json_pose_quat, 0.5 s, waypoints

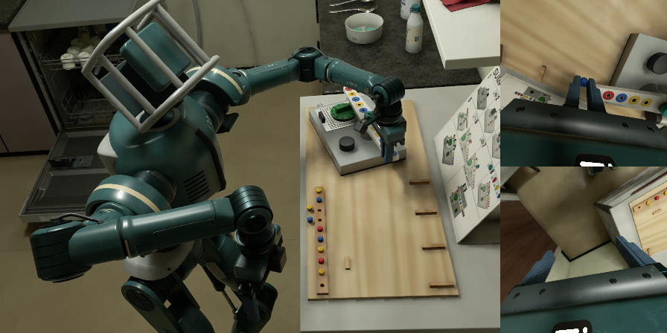R 382 -292 338, 0 0 -100, 0 100 0, 110. L 475 336 141, 0 -1 -100, -57 82 -1, 13. Base. Camera 709 -885 1236, -35 66 -66, 92 36 -13
{"right": {"position": [0.382, -0.292, 0.338], "rotation": [0.000, 0.000, 1.000, 0.000], "gripper": 0.110}, "left": {"position": [0.475, 0.336, 0.141], "rotation": [0.001, 0.298, -0.955, 0.003], "gripper": 0.013}, "base": [0.000, 0.000, 0.000]}

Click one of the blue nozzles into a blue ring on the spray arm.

{"left": {"position": [0.483, 0.379, 0.143], "rotation": [-0.002, 0.304, -0.953, 0.000], "gripper": 0.000}}
